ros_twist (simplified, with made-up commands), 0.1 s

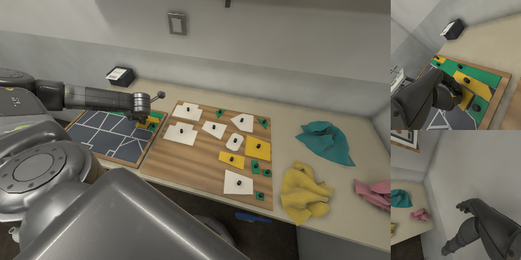R 348 -463 623, 0 0 -100, 87 -50 0, 96, tips 15 -12 123, 21 106 124, 4 106 125, -13 107 122, -28 104 102. L 323 526 41, 1 3 -100, -21 -98 -3, 4, tips 15 -35 124, 24 -55 126, 6 -54 125, -10 -43 56, -22 -42 51. Base. Head 33 52. Camera 54 41 601, 51 34 -79, 55 -84 0

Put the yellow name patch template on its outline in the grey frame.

right_twist: {linear: {x: 0.000, y: 0.000, z: 0.000}, angular: {x: 0.00, y: 0.00, z: 0.00}}
right_gripper: {position: 0.096}
right_thumb: {thumb_x: 0.000, thumb_y: 0.000, thumb_z: 0.000}
right_index: {index_x: 0.000, index_y: 0.000, index_z: 0.000}
right_middle: {middle_x: 0.000, middle_y: 0.000, middle_z: 0.000}
right_ring: {ring_x: 0.000, ring_y: 0.000, ring_z: 0.000}
right_little: {little_x: 0.000, little_y: 0.000, little_z: 0.000}
left_twist: {linear: {x: 0.001, y: 0.001, z: -0.008}, angular: {x: 0.05, y: -0.07, z: 0.04}}
left_gripper: {position: 0.000}
left_thumb: {thumb_x: 0.000, thumb_y: 0.000, thumb_z: 0.000}
left_index: {index_x: 0.000, index_y: 0.000, index_z: 0.000}
left_middle: {middle_x: 0.000, middle_y: 0.000, middle_z: 0.000}
left_ring: {ring_x: 0.000, ring_y: 0.000, ring_z: 0.000}
left_little: {little_x: 0.000, little_y: 0.000, little_z: 0.000}
cmd_vel: {linear: {x: 0.000, y: 0.000}, angular: {z: 0.00}}
head: {pan: 0.00, tilt: 0.00}
